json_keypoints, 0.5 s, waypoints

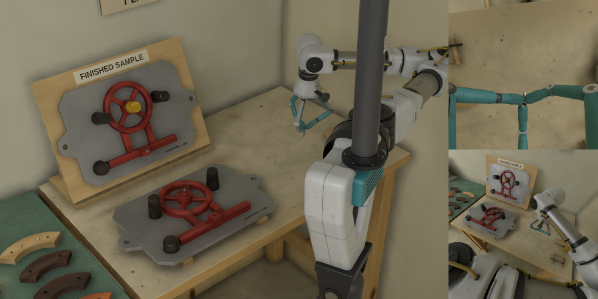R 325 -493 104, 1 -1 -100, 84 55 0, 4, tips 0 -7 166, 7 4 166, -9 4 166. Base. Camera -320 1039 1141, 44 -71 -55, -86 -51 -2
{"arm": {"points": [323.9, -491.6, 223.6, 314.9, -499.3, 103.6, 334.7, -486.4, 103.6], "thumb": [0.0, -6.5, 166.5], "index": [7.1, 4.3, 165.9], "middle": [-8.9, 4.2, 166.4]}, "base": [0.0, 0.0, 0.000]}

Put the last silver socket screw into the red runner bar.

{"arm": {"points": [380.9, -411.5, 223.6, 380.2, -422.3, 103.7, 382.9, -402.5, 103.6], "thumb": [0.0, -0.3, 163.2], "index": [-4.4, -0.2, 159.9], "middle": [3.8, -1.9, 158.9]}, "base": [-0.1, 0.4, 0.000]}
